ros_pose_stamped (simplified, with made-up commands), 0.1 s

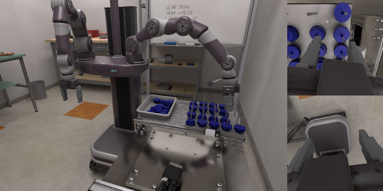R 333 -106 131, 0 0 -100, 0 -100 0, 94. L 163 732 126, 4 18 -98, 98 -19 1, 56. Base. Camera 1045 582 524, -87 -31 -39, -33 94 -2
right_pose: {position: {x: 0.3328, y: -0.1060, z: 0.1309}, orientation: {x: 1.000, y: 0.000, z: -0.001, w: 0.001}}
right_gripper: {position: 0.0940}
left_pose: {position: {x: 0.1633, y: 0.7318, z: 0.1257}, orientation: {x: -0.767, y: -0.635, z: -0.075, w: 0.058}}
left_gripper: {position: 0.0562}
base: {forward: 0.0000, left: 0.0000, turn_left: 0.000}

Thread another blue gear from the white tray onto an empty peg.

right_pose: {position: {x: 0.3326, y: -0.1057, z: 0.1311}, orientation: {x: 1.000, y: 0.000, z: -0.001, w: 0.000}}
left_pose: {position: {x: 0.1430, y: 0.6794, z: 0.1253}, orientation: {x: -0.768, y: -0.636, z: -0.060, w: 0.049}}
base: {forward: 0.0000, left: 0.0001, turn_left: 0.000}
